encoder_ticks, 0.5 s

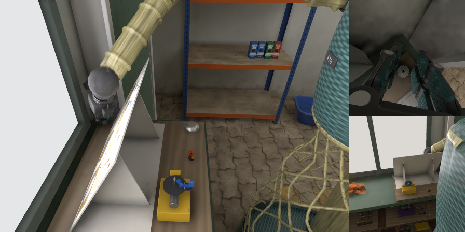R joints 98 10 53 82 74 71 123, 878 -19 44, 37 -37 -85, -71 -71 0, 27. Torso joints 748. Camera 482 617 580, 15 -78 -61, -98 -19 0
3164,2164,2653,2978,2890,2859,3450,27,748

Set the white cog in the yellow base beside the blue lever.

3164,2164,2653,2978,2890,2859,3450,9,748
